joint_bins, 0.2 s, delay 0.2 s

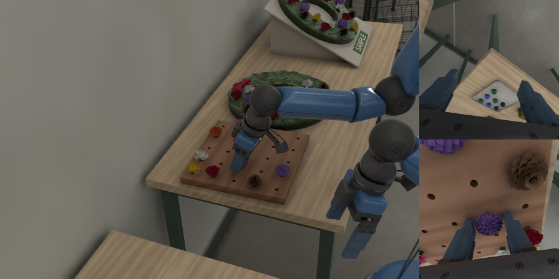R joints -2 18 84 -11 -86 34, 610 -242 788, 29 -19 -94, 54 84 0, 46. L joints -14 1 127 -5 -110 12, 454 137 887, 30 0 -95, 0 100 0, 94. Torso joints 636. Base. Camera 716 800 1618, -2 -81 -58, -99 8 -7

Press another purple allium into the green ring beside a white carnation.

128 128 128 128 128 128 67 128 128 128 128 128 128 255 128 128 128 128
